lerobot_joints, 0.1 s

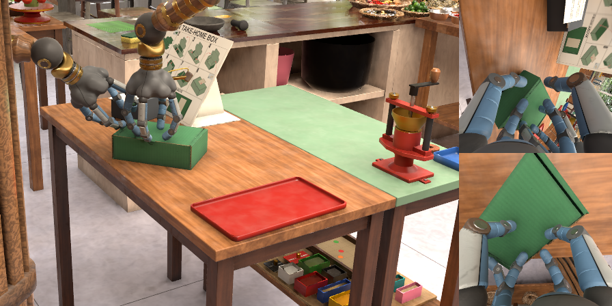R joints 22 93 -122 96 88 -57 -111, 649 -52 86, 1 0 -100, -100 -9 -1, 73, tips 0 -65 178, 40 0 179, 0 27 179, -38 0 179. L joints 55 63 -112 112 25 -44 -81, 712 78 100, 60 -41 -69, 79 43 43, 55, tips 0 37 179, 38 0 179, 0 -37 178, -38 0 179. Torso joints 416. Base. Camera -909 -846 724, 87 32 -37, 36 -93 4
{"right_j1.pos": 22.0, "right_j2.pos": 92.6, "right_j3.pos": -122.3, "right_j4.pos": 96.4, "right_j5.pos": 88.2, "right_j6.pos": -57.4, "right_j7.pos": -110.9, "right_grip.pos": 37, "right_thumb_x.pos": 0.0, "right_thumb_y.pos": -65.2, "right_thumb_z.pos": 178.4, "right_index_x.pos": 39.8, "right_index_y.pos": -0.4, "right_index_z.pos": 178.8, "right_middle_x.pos": 0.3, "right_middle_y.pos": 27.0, "right_middle_z.pos": 178.7, "right_ring_x.pos": -37.9, "right_ring_y.pos": -0.1, "right_ring_z.pos": 178.7, "left_j1.pos": 55.4, "left_j2.pos": 63.3, "left_j3.pos": -112.1, "left_j4.pos": 111.8, "left_j5.pos": 25.3, "left_j6.pos": -43.8, "left_j7.pos": -81.2, "left_grip.pos": 28, "left_thumb_x.pos": 0.0, "left_thumb_y.pos": 37.4, "left_thumb_z.pos": 178.9, "left_index_x.pos": 37.7, "left_index_y.pos": 0.1, "left_index_z.pos": 178.7, "left_middle_x.pos": 0.1, "left_middle_y.pos": -36.8, "left_middle_z.pos": 178.5, "left_ring_x.pos": -37.5, "left_ring_y.pos": -0.2, "left_ring_z.pos": 178.7, "t1.pos": 415.7, "forward.pos": 0.0, "left.pos": 0.0, "turn_left.pos": 0.0}

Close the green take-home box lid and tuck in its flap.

{"right_j1.pos": 21.8, "right_j2.pos": 92.1, "right_j3.pos": -122.3, "right_j4.pos": 95.4, "right_j5.pos": 89.0, "right_j6.pos": -57.7, "right_j7.pos": -111.9, "right_grip.pos": 43, "right_thumb_x.pos": 0.0, "right_thumb_y.pos": -78.2, "right_thumb_z.pos": 176.4, "right_index_x.pos": 40.1, "right_index_y.pos": 0.0, "right_index_z.pos": 178.8, "right_middle_x.pos": 0.4, "right_middle_y.pos": 26.9, "right_middle_z.pos": 178.7, "right_ring_x.pos": -39.0, "right_ring_y.pos": -0.3, "right_ring_z.pos": 179.0, "left_j1.pos": 55.0, "left_j2.pos": 62.5, "left_j3.pos": -112.6, "left_j4.pos": 111.1, "left_j5.pos": 23.9, "left_j6.pos": -44.3, "left_j7.pos": -81.2, "left_grip.pos": 49, "left_thumb_x.pos": 0.0, "left_thumb_y.pos": 37.5, "left_thumb_z.pos": 179.0, "left_index_x.pos": 37.8, "left_index_y.pos": 0.1, "left_index_z.pos": 178.7, "left_middle_x.pos": 16.5, "left_middle_y.pos": -77.7, "left_middle_z.pos": 183.5, "left_ring_x.pos": -37.4, "left_ring_y.pos": -0.5, "left_ring_z.pos": 178.6, "t1.pos": 414.4, "forward.pos": 0.0, "left.pos": 0.0, "turn_left.pos": 0.0}
